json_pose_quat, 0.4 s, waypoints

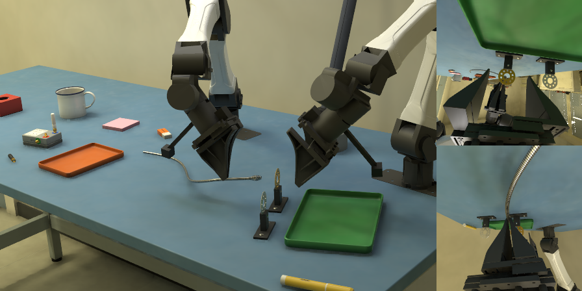R 392 41 60, -16 62 -77, -90 -41 -15, 4. L 307 196 71, 39 -61 -69, 87 49 6, 75. Camera 1336 1107 634, -62 -71 -34, -74 67 -6
{"right": {"position": [0.392, 0.041, 0.060], "rotation": [0.238, -0.805, 0.486, 0.243], "gripper": 0.004}, "left": {"position": [0.307, 0.196, 0.071], "rotation": [0.355, 0.474, 0.786, -0.176], "gripper": 0.075}}

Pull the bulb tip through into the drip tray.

{"right": {"position": [0.385, 0.055, 0.061], "rotation": [0.241, -0.802, 0.488, 0.244], "gripper": 0.000}, "left": {"rotation": [0.355, 0.474, 0.787, -0.177]}}
